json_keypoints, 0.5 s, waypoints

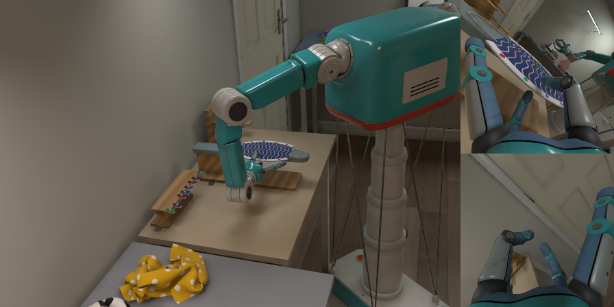R 523 -161 246, 94 34 -9, -9 -3 -100, 18, tips 0 -16 123, 96 0 108, 0 16 123, -92 0 112. L 187 430 127, 63 -78 -2, 0 -2 100, 23, tips 0 18 123, 92 0 112, 0 -19 123, -89 0 114. Base. Camera -1120 1215 988, 78 -40 -48, -50 -86 -10
{"right": {"points": [410.5, -200.9, 257.5, 524.7, -160.0, 265.4, 521.3, -161.2, 227.1], "thumb": [0.0, -16.2, 123.1], "index": [96.2, 0.0, 108.3], "middle": [0.0, 15.6, 122.8], "ring": [-92.1, 0.0, 112.1]}, "left": {"points": [111.9, 523.6, 128.7, 187.1, 429.7, 148.4, 186.9, 430.4, 105.2], "thumb": [0.0, 17.8, 123.0], "index": [91.7, 0.0, 112.3], "middle": [0.0, -18.8, 122.9], "ring": [-89.2, 0.0, 114.1]}, "base": [0.0, 0.0, 0.000]}

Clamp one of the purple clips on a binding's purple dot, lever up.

{"right": {"points": [410.5, -201.0, 257.5, 524.6, -160.0, 265.6, 521.2, -161.2, 227.0], "thumb": [0.0, -16.3, 123.1], "index": [96.1, 0.0, 108.4], "middle": [0.0, 16.1, 123.0], "ring": [-96.0, 0.0, 108.2]}, "left": {"points": [92.4, 544.4, 128.5, 170.0, 452.5, 145.3, 169.8, 453.1, 107.7], "thumb": [0.0, 15.4, 121.1], "index": [96.6, 0.0, 108.5], "middle": [0.0, -13.4, 120.2], "ring": [-96.4, 0.0, 108.2]}}
